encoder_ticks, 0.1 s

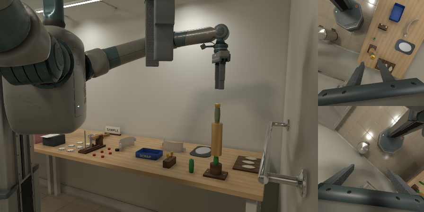R joints 5 111 29 130 -51 100 -132, 327 -407 528, 0 0 -100, 0 100 0, 128. L joints 114 33 -107 66 -70 95 -154, 727 300 458, 0 -1 -100, 9 100 -1, 50. Torso joints 782. Base. Camera 280 -780 491, 13 98 -11, 99 -14 0
2107,3314,2376,3524,1463,3185,544,128,3342,2422,828,2794,1251,3124,291,50,782,0,0,2048

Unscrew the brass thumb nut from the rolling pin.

2107,3314,2376,3523,1464,3186,544,128,3322,2431,809,2804,1240,3089,281,50,782,0,0,2048
